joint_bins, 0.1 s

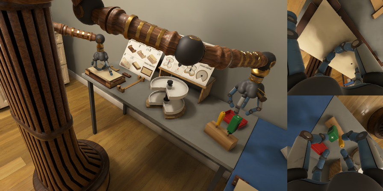R joints 87 81 -93 54 85 -82 -111, 473 -935 284, 0 1 -100, 19 98 1, 62, tips 0 -41 179, 41 0 179, 0 41 179, -41 0 179. L joints 56 57 -110 101 53 -80 -131, 578 208 64, 0 -1 -100, 99 -11 0, 6, tips 0 12 163, 133 0 168, 0 -13 164, -133 0 167. Torso joints 544. Base. Camera -483 -883 866, 71 41 -58, 56 -83 9

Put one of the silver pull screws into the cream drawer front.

126 127 129 123 127 129 135 81 128 128 128 128 128 128 128 128 128 128 128 128 128 128 128 129 128 127 128 12 128 128 128 128 128 128 128 128 128 128 128 128 128 128 128 128
